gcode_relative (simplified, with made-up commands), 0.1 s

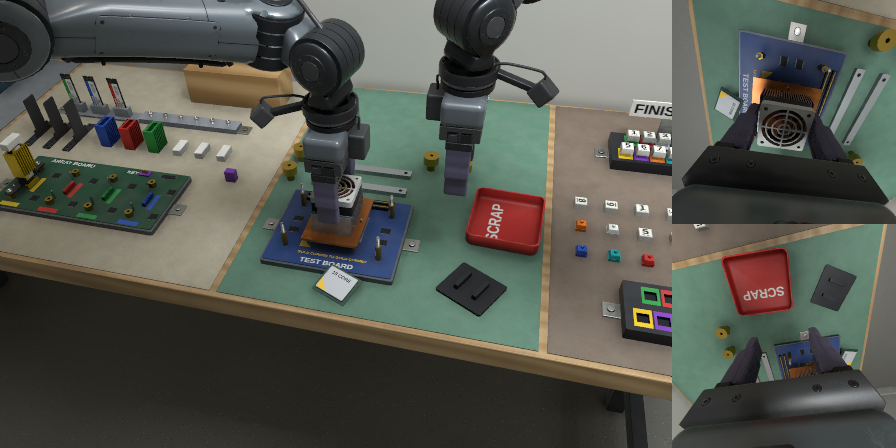R 317 -158 117, 0 0 -100, -100 0 0, 67. L 277 2 75, 0 0 -100, 100 0 0, 68. Base. Camera -335 -205 608, 70 24 -67, 28 -96 -6

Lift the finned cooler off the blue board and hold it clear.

T2 G91 G1 X0.0 Y0.1 Z1.9 A0.0 B0.0 C0.0 S59.8
